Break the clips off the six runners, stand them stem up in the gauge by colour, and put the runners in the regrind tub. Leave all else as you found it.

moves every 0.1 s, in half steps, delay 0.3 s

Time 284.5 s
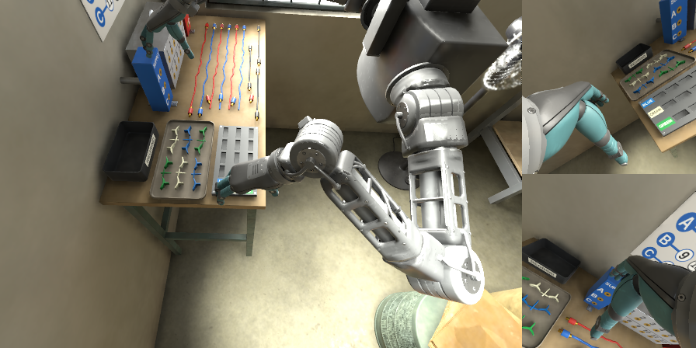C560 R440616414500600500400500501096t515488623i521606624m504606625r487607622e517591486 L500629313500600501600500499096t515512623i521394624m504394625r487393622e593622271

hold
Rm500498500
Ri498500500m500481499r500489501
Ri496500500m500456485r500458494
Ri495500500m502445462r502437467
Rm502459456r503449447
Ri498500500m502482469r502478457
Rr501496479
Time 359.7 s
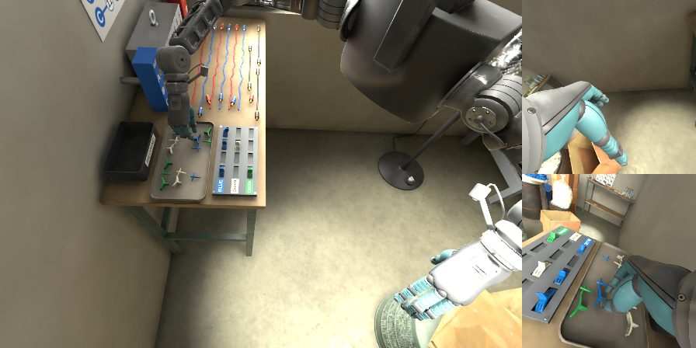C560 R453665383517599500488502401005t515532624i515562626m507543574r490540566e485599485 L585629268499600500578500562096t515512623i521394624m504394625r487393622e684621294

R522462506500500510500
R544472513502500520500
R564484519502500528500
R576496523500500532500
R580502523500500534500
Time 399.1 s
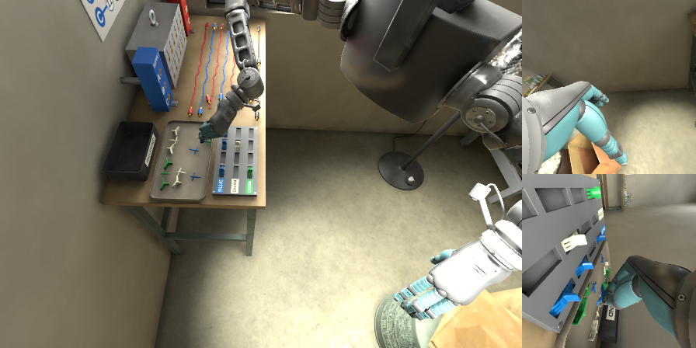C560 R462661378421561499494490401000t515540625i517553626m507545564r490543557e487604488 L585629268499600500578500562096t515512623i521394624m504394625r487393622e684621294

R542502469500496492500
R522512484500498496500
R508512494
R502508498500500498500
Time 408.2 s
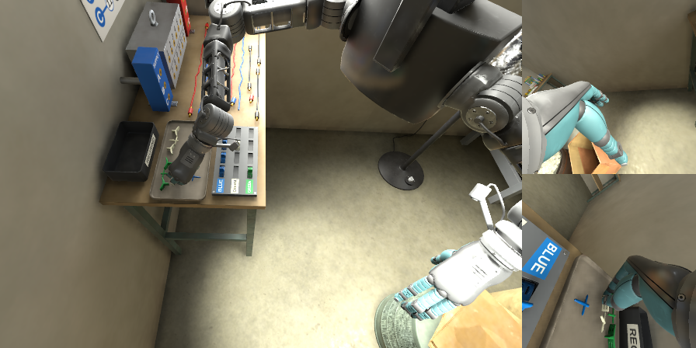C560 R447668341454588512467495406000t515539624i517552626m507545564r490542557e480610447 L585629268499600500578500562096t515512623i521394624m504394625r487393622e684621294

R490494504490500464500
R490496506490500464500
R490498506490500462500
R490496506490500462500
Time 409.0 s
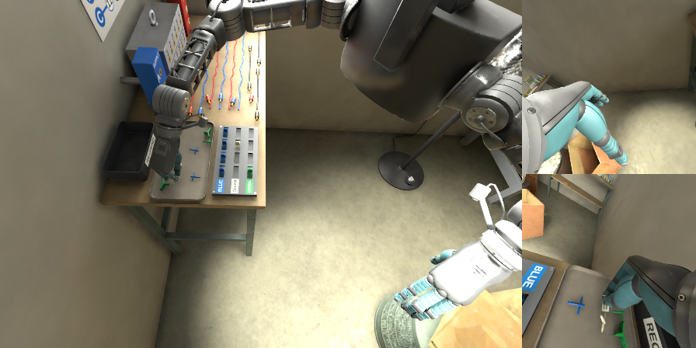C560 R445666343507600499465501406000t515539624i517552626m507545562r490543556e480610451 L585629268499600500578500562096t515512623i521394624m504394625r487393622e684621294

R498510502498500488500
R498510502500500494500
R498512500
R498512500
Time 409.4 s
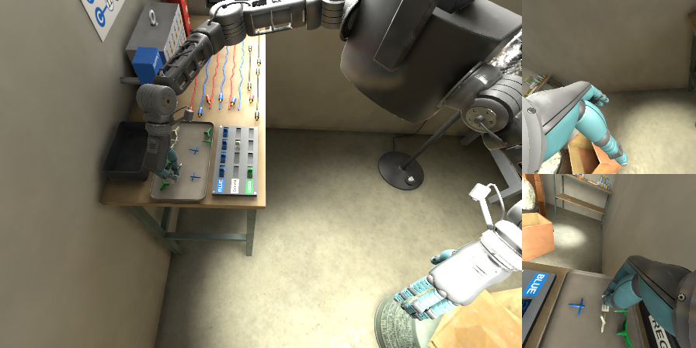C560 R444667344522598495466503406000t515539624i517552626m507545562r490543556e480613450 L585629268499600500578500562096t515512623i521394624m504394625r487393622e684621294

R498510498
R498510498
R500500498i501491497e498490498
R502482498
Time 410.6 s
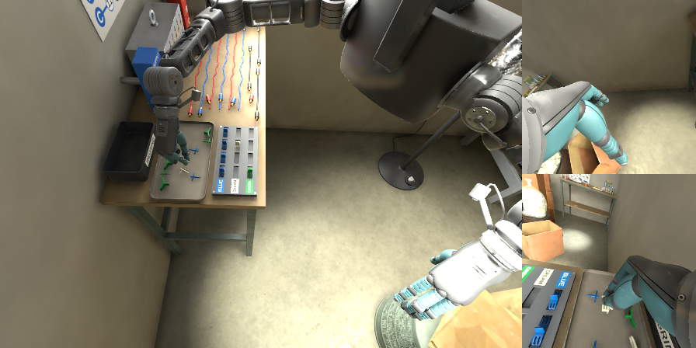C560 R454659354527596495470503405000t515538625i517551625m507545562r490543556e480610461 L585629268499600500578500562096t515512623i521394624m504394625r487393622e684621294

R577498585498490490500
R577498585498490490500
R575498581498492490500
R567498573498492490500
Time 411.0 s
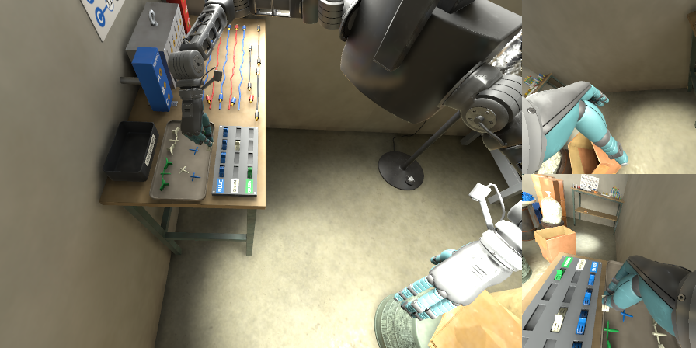C560 R472658373534594494476503403000t515539624i517551625m507545562r490543556e486608486 L585629268499600500578500562096t515512623i521394624m504394625r487393622e684621294

R553502557498494492500
R534510534498496494500
R516512516
R506510506500498498500
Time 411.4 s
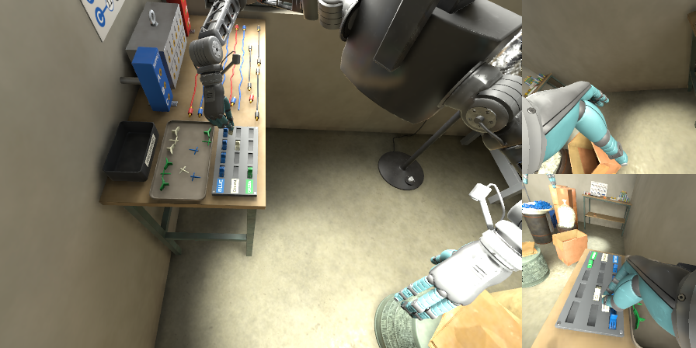C560 R485658387539592495481502402000t515539624i517551625m507545562r490543556e492605498 L585629268499600500578500562096t515512623i521394624m504394625r487393622e684621294

hold
hold
hold
hold
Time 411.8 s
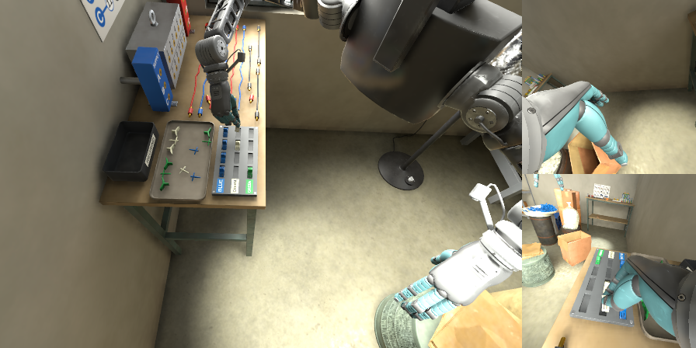C560 R488660390540591494482502402000t515539624i517551625m507545562r490543556e496603503 L585629268499600500578500562096t515512623i521394624m504394625r487393622e684621294

R498510496504496494500
R496520494506494490500
R498528494506494490500
R502528498504496494500
R504522500
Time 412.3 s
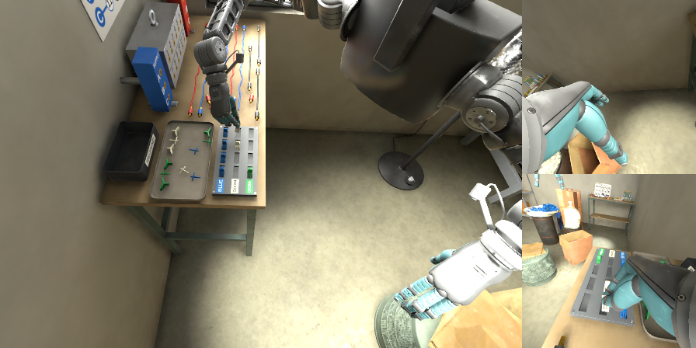C560 R488661390543590497484504401000t515539624i517551625m507545562r490543556e495604502 L585629268499600500578500562096t515512623i521394624m504394625r487393622e684621294

R504514500
R504506500
R506504500500500498500
R500506500500500488500
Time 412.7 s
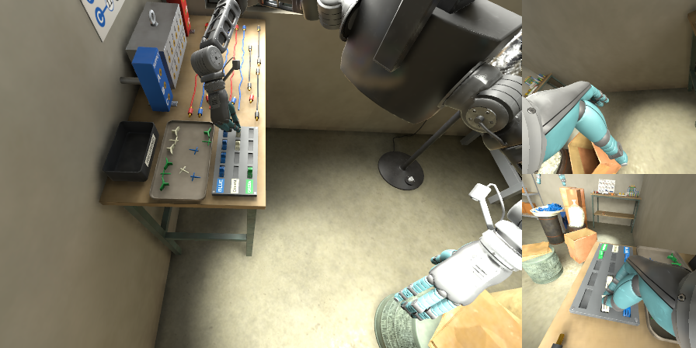C560 R488666390546589500487507401000t515539624i517551625m507545562r490543556e493607498 L585629268499600500578500562096t515512623i521394624m504394625r487393622e684621294

R494508500500500480500
R494506500
R500504500500500494500
hold
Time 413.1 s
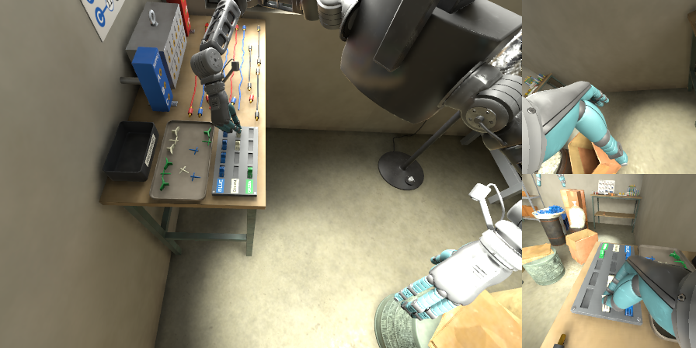C560 R489667390553585500487508401000t515539624i517551625m507545562r490543556e492608497 L585629268499600500578500562096t515512623i521394624m504394625r487393622e684621294

hold
Rt502509498i501494498
Rt501503499i501498499
Rt500499500i500501500
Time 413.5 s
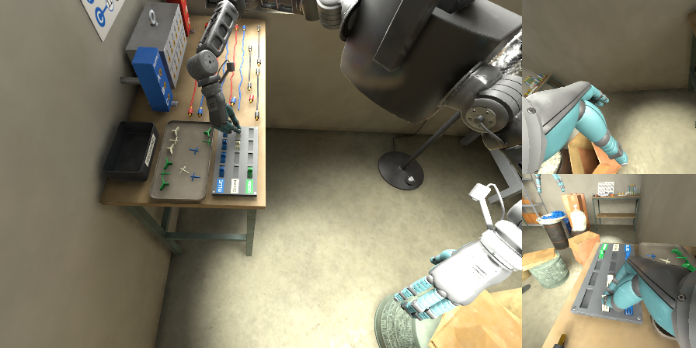C560 R488667390555584500487508401000t515538624i517551625m507545562r490543556e492608497 L585629268499600500578500562096t515512623i521394624m504394625r487393622e684621294

Rt500497500i499504501
Rt500496500i498509502
Rt500492499i498513499m500499505r500498504
Rt500495499i498513499m500499506r500497506
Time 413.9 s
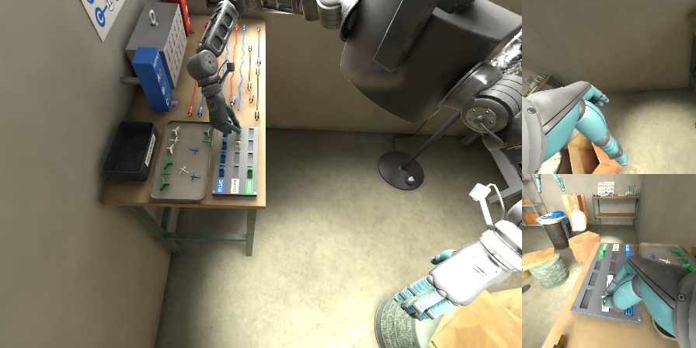C560 R488667390555584500487508401000t515536625i517550625m507545562r490543556e492608497 L585629268499600500578500562096t515512623i521394624m504394625r487393622e684621294

Rt500499500i499506499m500499508r500498508
Ri500501500m500500503
Rm500500502r500500504
R500496500m500500502
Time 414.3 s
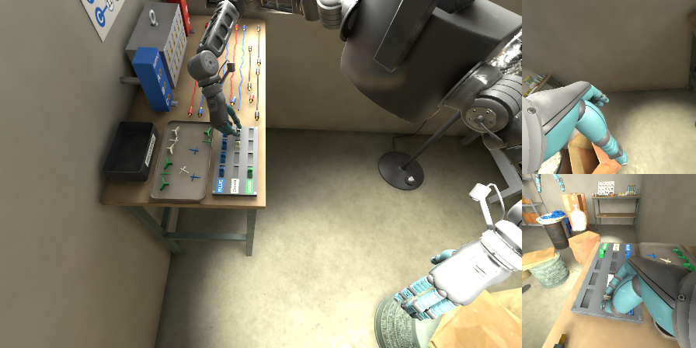C560 R489668390555584500487508401008t515530624i515562625m507544567r490540560e492608497 L585629268499600500578500562096t515512623i521394624m504394625r487393622e684621294

R498480500e500488504
R494462500500500502500m499500502r500500501e500484504
R468458500500500512500m499500502e498486500
R440466499500500522500m500500502e496490496
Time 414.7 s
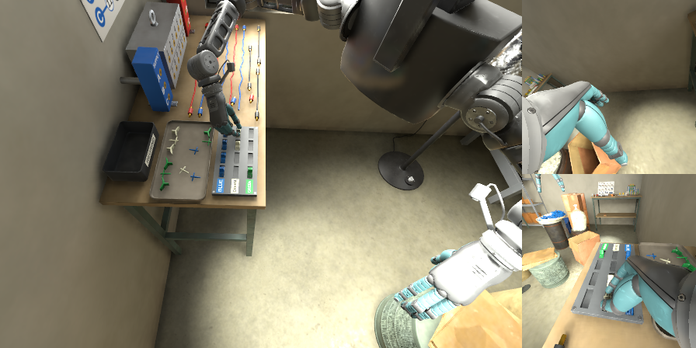C560 R489666390555584500487508401006t515532625i516562625m507543572r490540565e492608497 L585629268499600500578500562096t515512623i521394624m504394625r487393622e684621294

R414478499500502532500e494488494
R402492501502502538500
R408506501502502536500
R424514499500500530500
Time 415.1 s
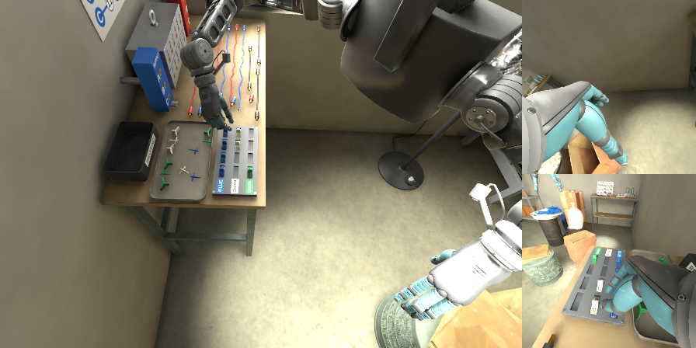C560 R480660390546589499486507401006t515532625i516562625m506543573r490540566e492605497 L585629268499600500578500562096t515512623i521394624m504394625r487393622e684621294

R454522499500500520500
R482528500
R498522500
hold
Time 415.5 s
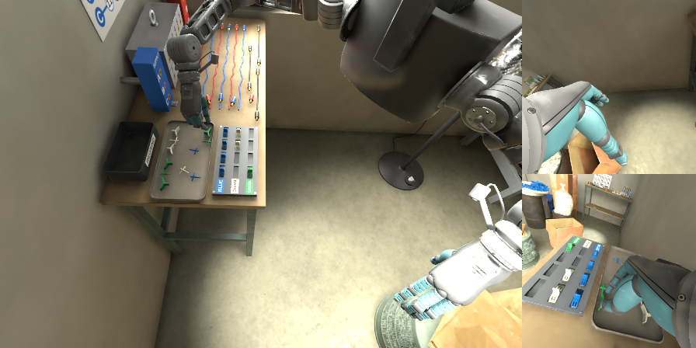C560 R462661390524597500484503401006t515532625i516562625m507543574r490540566e490605495 L585629268499600500578500562096t515512623i521394624m504394625r487393622e684621294

R500502500
hold
hold
hold
hold
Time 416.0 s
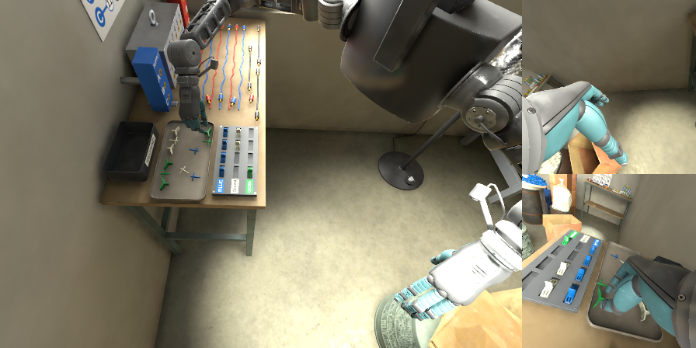C560 R461665390522597500484503401006t515532625i516562625m507543574r490540566e490606494 L585629268499600500578500562096t515512623i521394624m504394625r487393622e684621294

Re498484500
Re496476498
Re496474498
Re496476498
Re494474494
R500500500e496474498
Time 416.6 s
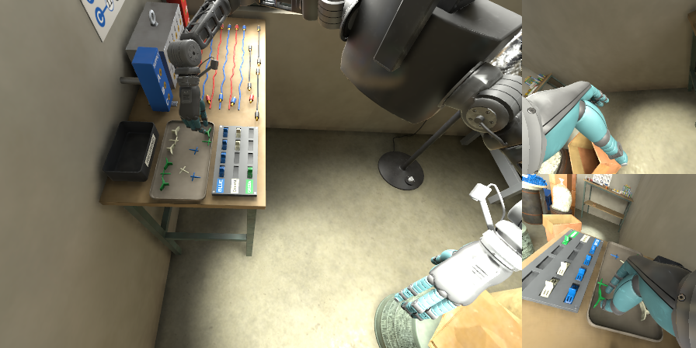C560 R461665390522597500484503401006t515532625i516562625m507543574r490540566e490602494 L585629268499600500578500562096t515512623i521394624m504394625r487393622e684621294

Re496476496
Re498476496 Le500498500
Re496474494 Le502498500
Re498476494
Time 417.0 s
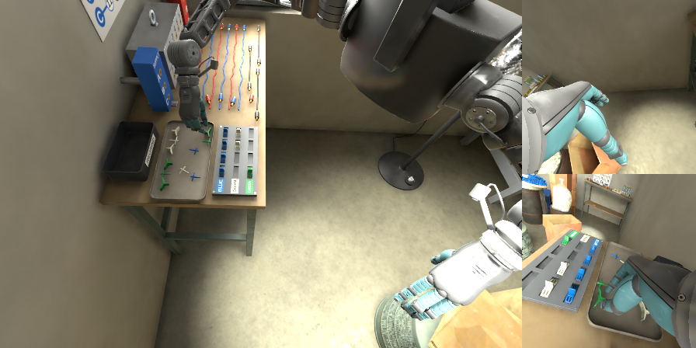C560 R461665390522597500484503401006t515532625i516562625m507543574r490540566e489598493 L585629268499600500578500562096t515512623i521394624m504394625r487393622e684621294

Re498470492
R500500500e498474494
Re498482494
hold
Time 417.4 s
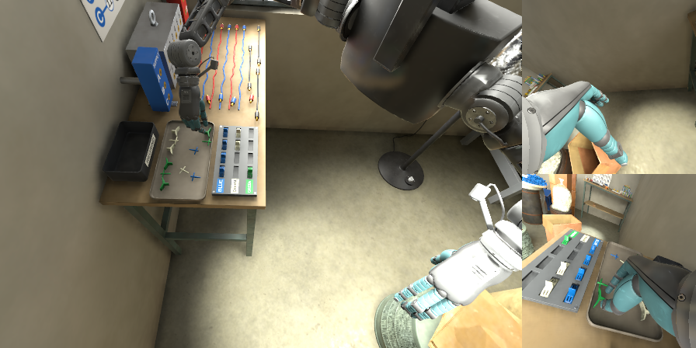C560 R461665390522597500484503401006t515532625i516562625m507543574r490540566e488593492 L585629268499600500578500562096t515512623i521394624m504394625r487393622e685621294

hold
hold
R500512500
R500524498e498514498
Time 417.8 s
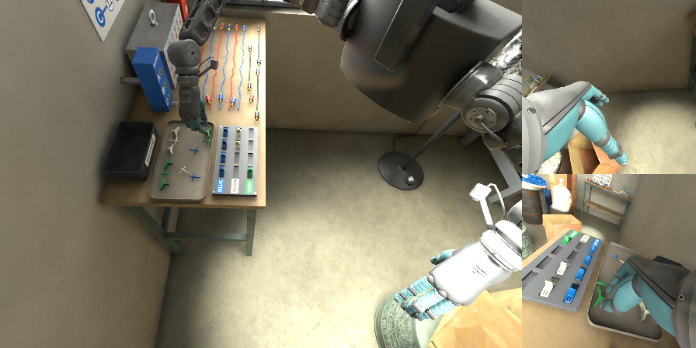C560 R461665390523597500484503401006t515532625i516562625m507543574r490540566e488589491 L585629268499600500578500562096t515512623i521394624m504394625r487393622e685621294

R502530498e496520496
R502524498
R500514500
R498506500500500502500
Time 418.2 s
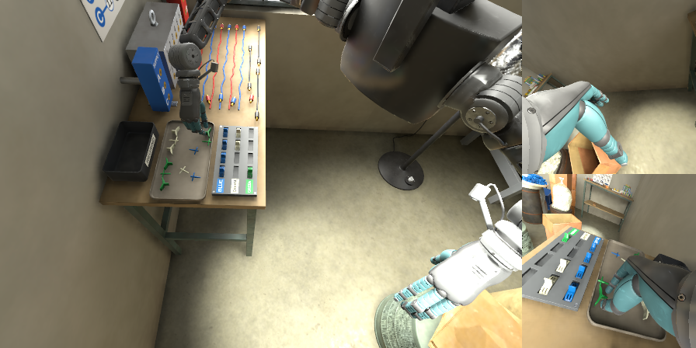C560 R461668390522597500484503401006t515532625i516562625m507543574r490540566e488590490 L585629268499600500578500562096t515512623i521394624m504394625r487393622e685621294

hold
hold
Rt500506500i500496501
Ri500496500
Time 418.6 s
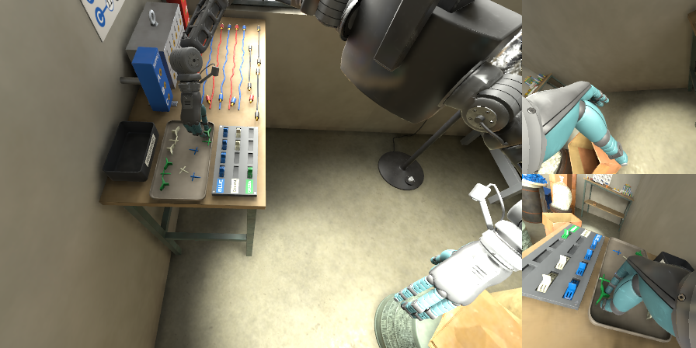C560 R461670390522598500484503401005t515532625i516561625m507543574r490540566e487592490 L585629268499600500578500562096t515512623i521394624m504394625r487393622e685620294

Rt500506500i500494500
Rt500505500i501493500
Rt500505500i501494500
Rt500502499
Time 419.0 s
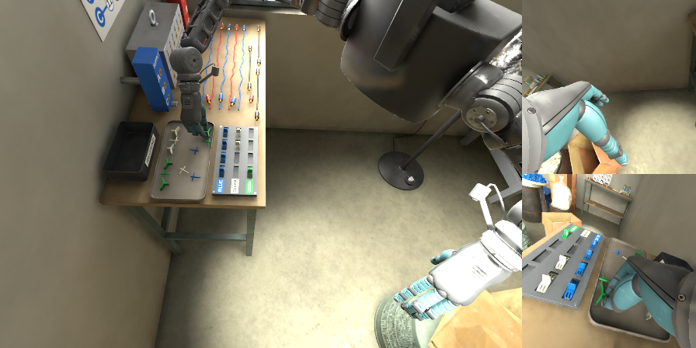C560 R461670389522598499484503401000t515537625i516558626m507543574r490540566e487592490 L585629268499600500578500562096t515512623i521394624m504394625r487393622e685620294

Rt500507497i501492497m500500499r500500499
Rt501510496i502489495m500500497r500500497
Rt501508497i501493497
Rt501505499i501496499m500500497r500500497
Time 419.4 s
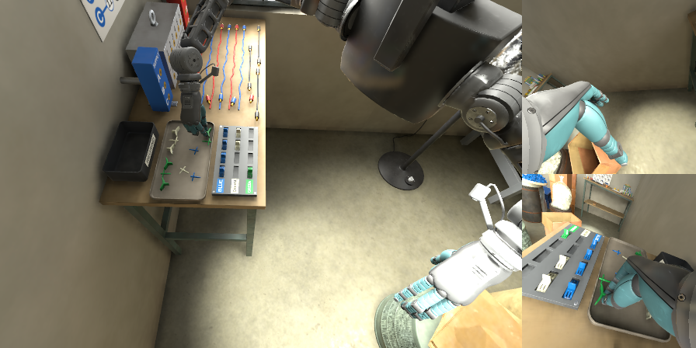C560 R461670390522598500484503401000t515540625i516554626m507543574r490540566e487592490 L585629268499600500578500562096t515512623i521394624m504394625r487393622e685620294

Rm500500497r500500497
Ri501495499m500500497r500501498
Rt501507498i501494498r500501498
R502500498t501509497i501492497m500500498r500501498
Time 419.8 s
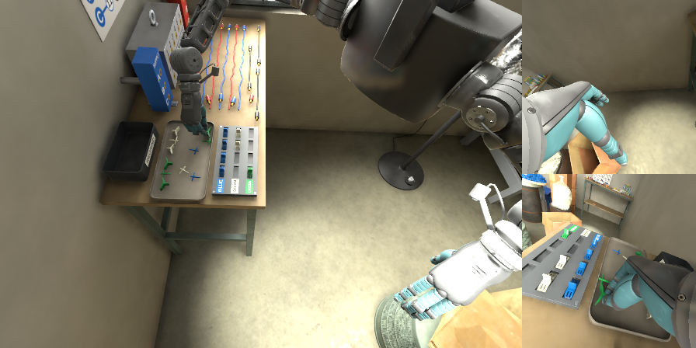C560 R461670390522598500484503401000t515540624i517553626m507543570r490540562e487592490 L585629268499600500578500562096t515512623i521394624m504394625r487393622e685620294

R504494500500500506500t501510497m500500497r500501497
R504486500500500512500t501508497
R506478500500500518500t501505498i501495498m500501498e512500522
R506474498502500522500m500501501r500500501e512502522
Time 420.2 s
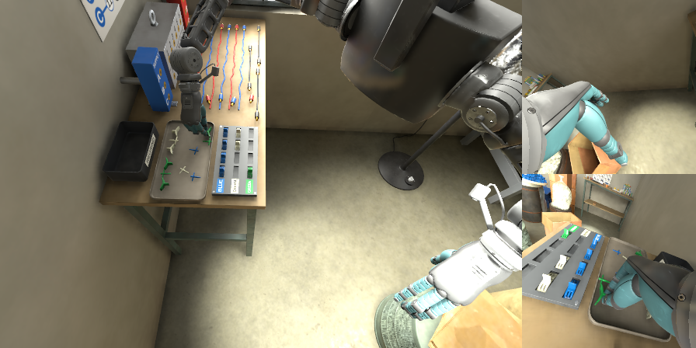C560 R461670390522598500484503401000t515540624i517553626m507543567r490541560e487592490 L585629268499600500578500562096t515512623i521394624m504394625r487393622e685620294

R506474500502500526500e512500520
R506476500502500526500t500504499m500500502r500500502e512496520
R506486502502500530500e512498520
R506494502502500534500e510498514
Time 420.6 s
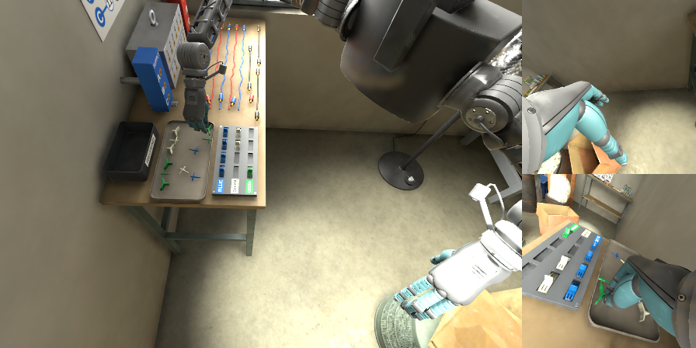C560 R461666390508600500484502401000t515540624i517554626m507544566r490542558e489592493 L585629268499600500578500562096t515512623i521394624m504394625r487393622e685621294

R506498502502498536500
R504498502502498538500
R504500502502500538500
R506502502502500538500
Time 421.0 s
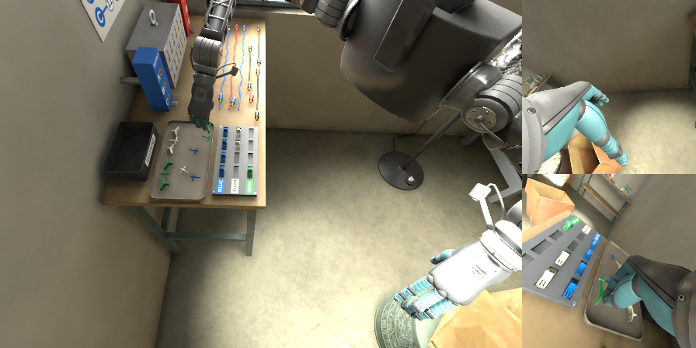C560 R462663390486599501484499401000t515540624i517554626m507544567r490542560e492592497 L585629268499600500578500562096t515512623i521394624m504394625r487393622e685621294

R504500502502500538500
R504500502502500538500
R502500502502500538500
R502502502502500538500
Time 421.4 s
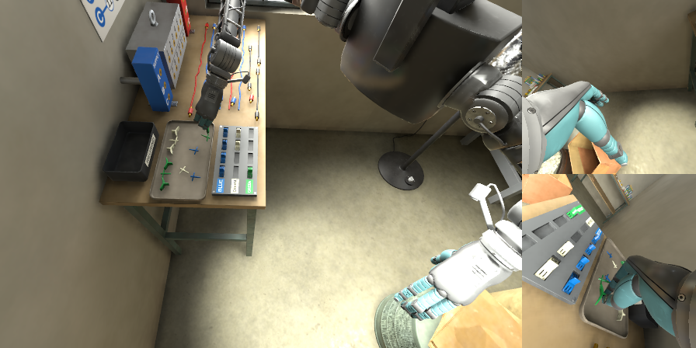C560 R462663390460592502485496401000t515540624i517554626m507544567r490542560e493593499 L585629268499600500578500562096t515512623i521394624m504394625r487393622e685621294

R502502502502500538500
R504502502502500538500
R504506502502500532500
R502512500500500526500t501505499i500495499m500500501
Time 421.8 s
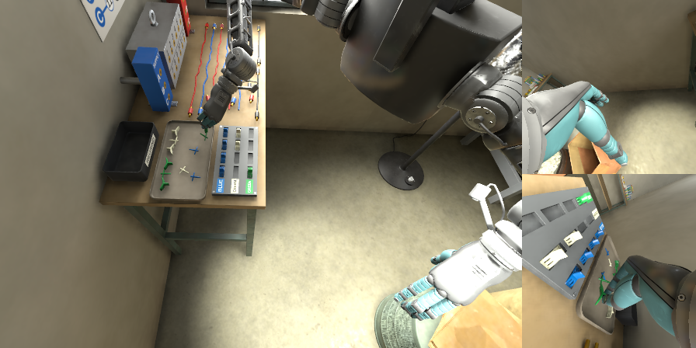C560 R461663391438578503486493401000t515540624i517554626m507544567r490542560e493595499 L585629268499600500578500562096t515512623i521394624m504394625r487393622e685621294

R500522500500500516500
R500528500
R500526502
R500518502
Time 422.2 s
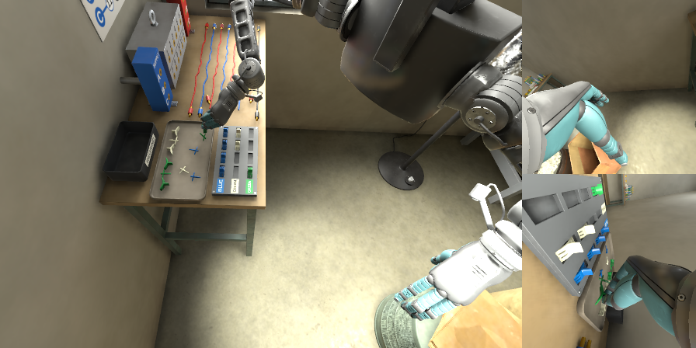C560 R461664391422563504488490401000t515540624i516554626m507544568r490542560e491598496 L585629268499600500578500562096t515512623i521394624m504394625r487393622e685621294

R502512502
R504510502
R506508502
R508506504
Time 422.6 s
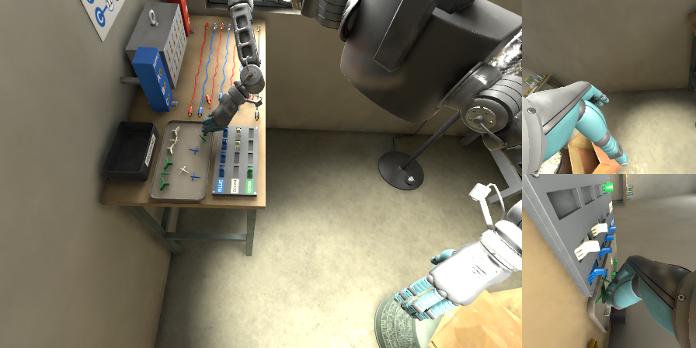C560 R461668391422562504488490401000t515540625i516554626m507544568r490542560e490599495 L585629268499600500578500562096t515512623i521394624m504394625r487393622e685621294

Rt502506498i501492497m500500499
R506502502t503507498m500500498r500500499
R504488502i502490496m500500497r500500498
R506470500t503508497i502489496m500500497r500501497
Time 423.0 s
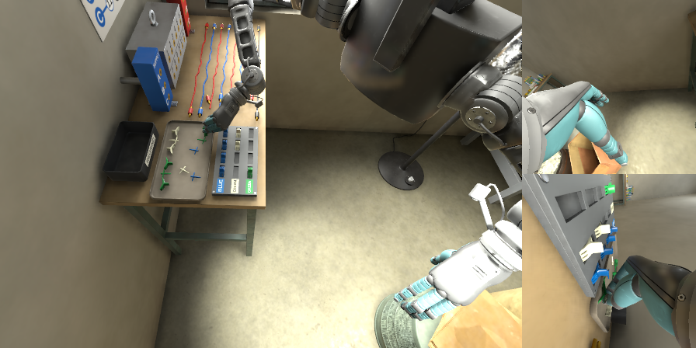C560 R462669392422562503488490401000t514541624i516555626m507544568r490542560e490600495 L585629268499600500578500562096t515512623i521394624m504394625r487393622e685621294

R518454488500498498500t502508497i501491497
R536452472500496498500t502505498i501495498
R561466455500494496500t501504499m500500501r500499501
R577484445500494494500m500500502r500499502
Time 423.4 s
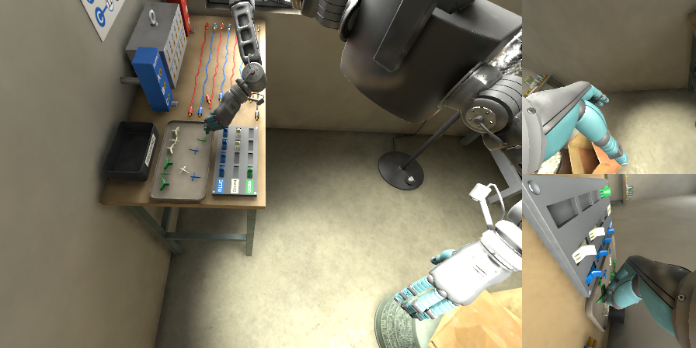C560 R463665392422562504488491401000t516541624i516554626m507544565r490542557e491599496 L585629268499600500578500562096t515512623i521394624m504394625r487393622e685621294

R585494441500494494500m500500503r500499503
R587496441500494494500i500495499
R587496441500492494500e467498402
R583496441500492494500e473498398
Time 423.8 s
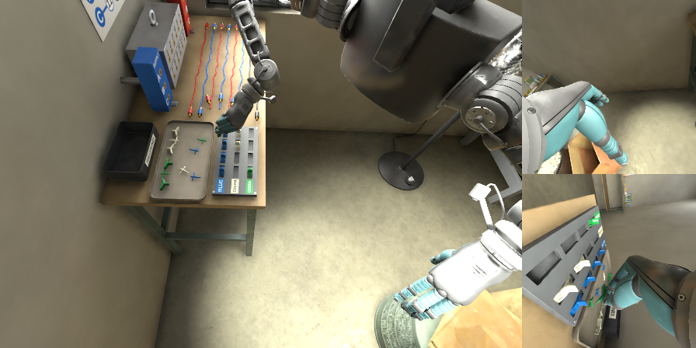C560 R478659381424565500492491401000t516540624i517554626m507544566r490542559e485598485 L585629268499600500578500562096t515512623i521394624m504394625r487393622e685621294

R575496445500494496500e479504404
R565498455500496496500e489510414
R542504471e495510442
R522512486498498498500e498508472
